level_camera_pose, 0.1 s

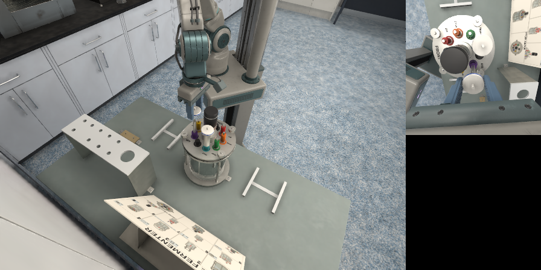R -13 485 502, 0 100 0, -53 0 -85, 40. Base. Camera 840, 2 77 64, 100 -3 0
R497621376500600500447500415040 B500500500

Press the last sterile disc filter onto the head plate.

R497622376500600500447500415030
